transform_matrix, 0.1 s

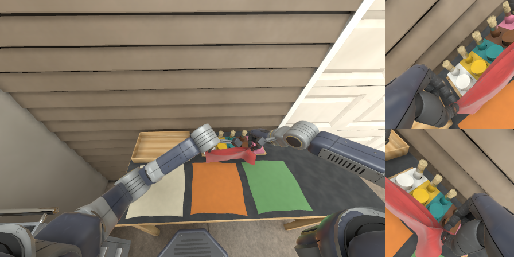R 466 -298 171, -1 3 -100, 98 21 0, 0, tips 16 38 123, 17 53 125, 7 45 63, -10 43 56, -22 41 51. L 465 -97 171, -1 -3 -100, -98 21 0, 0, tips 16 -38 123, 18 -51 124, 7 -45 63, -10 -43 56, -22 -41 51. Base. Camera 114 -7 673, 70 -3 -72, -4 -100 0
right matrix: -0.208 0.978 -0.006 0.466 0.978 0.208 0.031 -0.298 0.031 0.001 -1.000 0.171; gripper: 0.000; thumb: 0.016 0.038 0.123; index: 0.017 0.053 0.125; middle: 0.007 0.045 0.063; ring: -0.010 0.043 0.056; little: -0.022 0.041 0.051
left matrix: -0.208 -0.978 -0.005 0.465 -0.978 0.208 -0.031 -0.097 0.031 -0.001 -1.000 0.171; gripper: 0.000; thumb: 0.016 -0.038 0.123; index: 0.018 -0.051 0.124; middle: 0.007 -0.045 0.063; ring: -0.010 -0.043 0.056; little: -0.022 -0.041 0.051
base: 0.000 0.000 0.000

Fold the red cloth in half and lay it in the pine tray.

right matrix: -0.209 0.978 -0.006 0.466 0.978 0.209 0.030 -0.297 0.030 0.001 -1.000 0.172; gripper: 0.001; thumb: 0.016 0.048 0.119; index: 0.018 0.042 0.120; middle: 0.006 0.044 0.063; little: -0.021 0.041 0.051
left matrix: -0.208 -0.978 -0.005 0.465 -0.978 0.208 -0.032 -0.096 0.033 -0.002 -0.999 0.171; thumb: 0.016 -0.047 0.120; index: 0.018 -0.043 0.120
